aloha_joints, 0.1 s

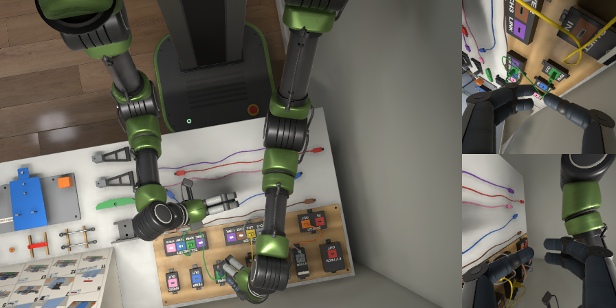R joints -2 10 111 39 -115 -75, 487 -8 155, -7 96 -26, -7 25 97, 13, tips 0 -16 130, 12 15 130, -12 15 130. L joints -18 39 70 7 -79 -131, 678 -71 97, -19 -56 -81, 89 25 -38, 12, tips 0 15 130, 12 -14 131, -12 -14 131. Torso joints 574. Base. Camera 461 -22 1401, -7 2 -100, 18 98 0
[-0.311, 0.689, 1.215, 0.126, -1.387, -2.282, 0.09, 0.000, 0.015, 0.130, 0.012, -0.014, 0.131, -0.012, -0.014, 0.131, -0.038, 0.182, 1.943, 0.689, -2.004, -1.302, 0.11, 0.000, -0.016, 0.130, 0.012, 0.015, 0.130, -0.012, 0.015, 0.130, 0.574, 0.000, 0.000, 0.000]

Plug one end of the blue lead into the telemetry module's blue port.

[-0.301, 0.635, 1.328, 0.107, -1.448, -2.314, 0.15, 0.000, 0.020, 0.130, 0.012, -0.019, 0.131, -0.012, -0.018, 0.131, -0.036, 0.195, 1.873, 0.674, -1.961, -1.343, 0.11, 0.000, -0.016, 0.129, 0.012, 0.015, 0.130, -0.012, 0.015, 0.130, 0.574, 0.000, 0.000, 0.000]
